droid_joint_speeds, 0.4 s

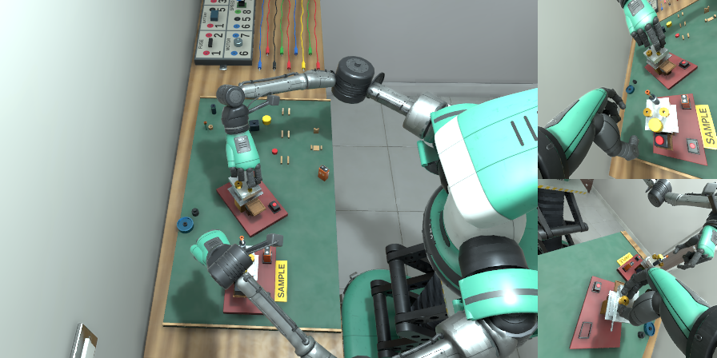R joints 101 41 -82 67 124 -93 -78, 553 -183 146, 0 -1 -100, -30 95 -1, 18, tips 15 31 124, 23 65 125, 6 63 124, -10 40 63, -21 39 57. L joints 88 29 -54 77 84 -81 -18, 605 76 183, 0 0 -100, -50 87 0, 38, tips 15 -10 114, 15 -83 115, 6 -43 74, -10 -41 66, -22 -39 60. Torso joints 218. Base. Camera 488 522 1157, 2 -57 -82, -100 -2 0

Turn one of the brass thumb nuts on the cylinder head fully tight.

[0.00, 0.00, 0.00, 0.01, 0.00, 0.01, 0.00, 0.86, 0.000, 0.004, -0.002, 0.000, -0.004, 0.000, 0.000, -0.005, 0.000, 0.000, 0.003, -0.010, -0.001, 0.004, -0.006, 0.00, 0.00, 0.00, 0.00, 0.00, 0.00, 0.00, 0.61, 0.000, 0.000, 0.000, 0.000, 0.000, 0.000, 0.000, 0.000, 0.000, 0.000, 0.000, 0.000, 0.000, 0.000, 0.000, 0.000, 0.000, 0.000, 0.000]
